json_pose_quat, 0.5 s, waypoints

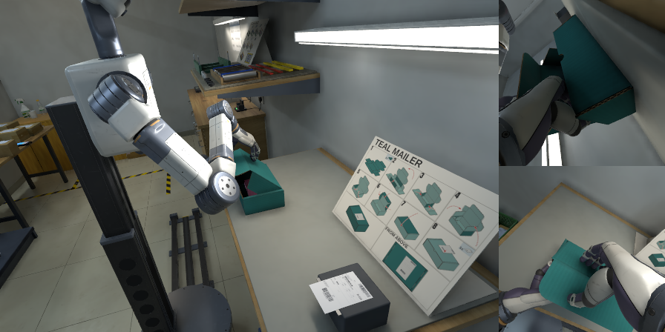R 403 22 1087, -19 22 -96, 98 0 -19, 69, tips 15 5 124, 21 89 125, 4 88 125, -13 89 122, -27 87 110. L 433 69 1004, 100 2 -8, -2 100 -4, 0, tips 16 -30 123, 20 -43 123, 5 -43 124, -12 -47 122, -28 -49 110. Base. Camera 223 -959 1540, 18 87 -45, 96 -26 -11
{"right": {"position": [0.403, 0.022, 1.087], "rotation": [0.147, -0.708, -0.691, -0.010], "gripper": 0.069, "thumb": [0.015, 0.005, 0.124], "index": [0.021, 0.089, 0.125], "middle": [0.004, 0.088, 0.125], "ring": [-0.013, 0.089, 0.122], "little": [-0.027, 0.087, 0.110]}, "left": {"position": [0.433, 0.069, 1.004], "rotation": [0.680, -0.020, 0.733, -0.006], "gripper": 0.000, "thumb": [0.016, -0.030, 0.123], "index": [0.020, -0.043, 0.123], "middle": [0.005, -0.043, 0.124], "ring": [-0.012, -0.047, 0.122], "little": [-0.028, -0.049, 0.110]}, "base": [0.000, 0.000, 0.000]}

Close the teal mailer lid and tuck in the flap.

{"right": {"position": [0.402, 0.020, 1.083], "rotation": [0.136, -0.719, -0.682, 0.013], "index": [0.021, 0.088, 0.125], "little": [-0.027, 0.090, 0.109]}, "left": {"position": [0.434, 0.069, 1.003], "rotation": [0.680, -0.019, 0.733, -0.007], "thumb": [0.019, -0.044, 0.119], "index": [0.019, -0.032, 0.117], "middle": [0.005, -0.042, 0.123], "little": [-0.027, -0.049, 0.110]}}
